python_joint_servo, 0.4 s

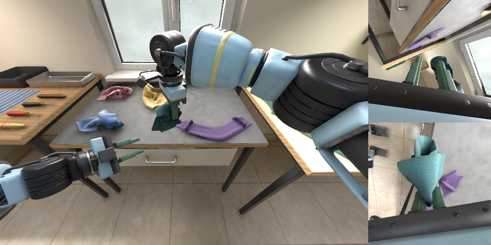R joints 138 -1 -91 60 -79 94 -55, 588 38 327, 0 0 -100, 90 44 0, 11. L joints 99 74 -85 135 14 -16 21, 495 160 263, 63 -72 -31, 72 38 58, 31. Torso joints 256. Base. Head 0 43. Camera 242 0 609, 73 0 -68, 0 -100 0
right.servo_j([2.404, -0.017, -1.596, 1.046, -1.380, 1.647, -0.955])
right.gripper.move(0.011)
left.servo_j([1.732, 1.284, -1.483, 2.351, 0.244, -0.277, 0.372])
left.gripper.move(0.031)
torso.move(0.256)
base.move(0.000, 0.000, 0.000)
head.move(-0.001, 0.750)

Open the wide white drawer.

right.servo_j([2.404, -0.018, -1.596, 1.043, -1.379, 1.649, -0.957])
right.gripper.move(0.006)
left.servo_j([1.697, 1.295, -1.494, 2.356, 0.063, -0.280, 0.212])
